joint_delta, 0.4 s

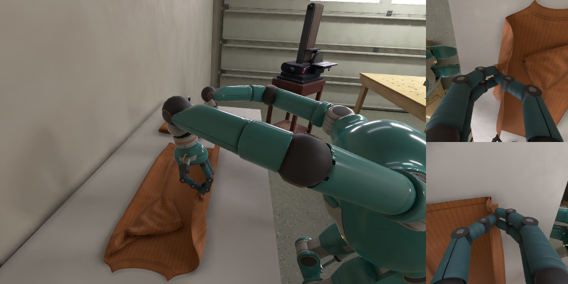R joints 110 66 -74 65 -79 104 26, 579 -327 78, -25 0 -97, -97 1 25, 0, tips 0 -9 145, 12 4 146, -12 4 145. L joints 140 52 -106 60 -52 101 34, 577 181 192, -25 0 -97, 97 1 -25, 0, tips 0 4 142, 12 -8 146, -12 -5 145. Torso joints 367. Base. Camera 488 673 622, 10 -87 -49, -99 -14 4

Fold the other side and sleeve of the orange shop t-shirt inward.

R499503501506501499503500t500526484i500478488m500481489 L501502500505500499503500t500482489i500520490m500516491
